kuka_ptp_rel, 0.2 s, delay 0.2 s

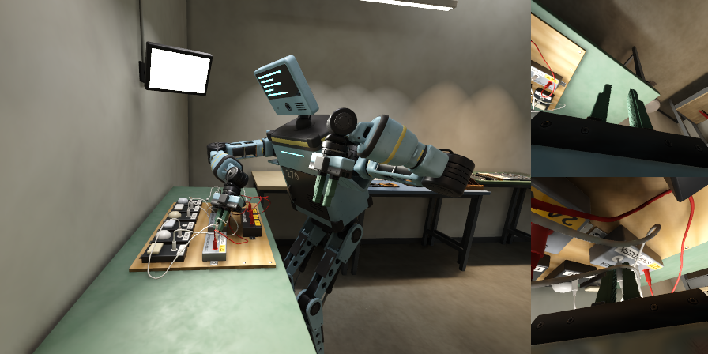R joints 110 16 -100 105 44 -59 67, 524 68 59, 52 39 -76, -59 80 1, 11. L joints 148 89 -95 127 -81 102 -139, 367 418 244, 21 1 -98, -3 100 0, 27. Torso joints 413. Base. Camera 849 909 443, -51 -83 -21, -86 51 5

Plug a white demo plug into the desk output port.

R: PTP_REL {A1 -0.61, A2 -0.05, A3 -0.21, A4 -0.27, A5 -0.69, A6 0.24, A7 0.09}
R: GRIP(0.0)
